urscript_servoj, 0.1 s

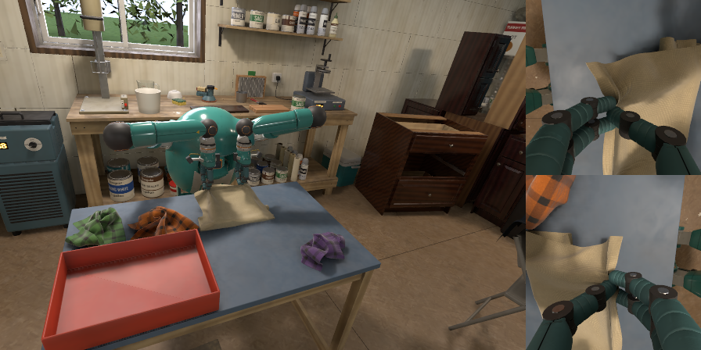R joints 132 63 -71 136 108 -89 -77, 344 -88 96, 9 0 -100, -100 -1 -9, 0, tips 0 -5 145, 12 3 147, -12 5 147. L joints 144 58 -85 133 -70 79 103, 347 58 95, 8 0 -100, 100 0 8, 0, tips 0 2 141, 12 -5 145, -12 -3 143. Torso joints 323. Base. Camera 1330 -352 689, -79 40 -46, 40 91 11
servoj([2.2973, 1.0935, -1.2333, 2.3794, 1.8776, -1.5599, -1.3397]) # right
rq_move(255) # right
set_thumb([0.000, -0.005, 0.145]) # right
set_index([0.012, 0.003, 0.147]) # right
set_middle([-0.012, 0.005, 0.147]) # right
servoj([2.5192, 1.0206, -1.4827, 2.3150, -1.2229, 1.3856, 1.7944]) # left
rq_move(255) # left
set_thumb([0.000, 0.002, 0.141]) # left
set_index([0.012, -0.005, 0.145]) # left
set_middle([-0.012, -0.003, 0.143]) # left
set_torso([0.323])
set_base([0.000, 0.000, 0.0000])

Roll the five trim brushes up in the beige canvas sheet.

servoj([2.2592, 1.0755, -1.2583, 2.4051, 1.8323, -1.5421, -1.3122]) # right
set_thumb([0.000, 0.019, 0.131]) # right
set_index([0.012, -0.016, 0.137]) # right
set_middle([-0.012, -0.013, 0.137]) # right
servoj([2.4805, 1.0097, -1.5019, 2.3379, -1.2648, 1.3560, 1.8181]) # left
set_thumb([0.000, -0.010, 0.134]) # left
set_index([0.012, 0.007, 0.138]) # left
set_middle([-0.012, 0.007, 0.138]) # left
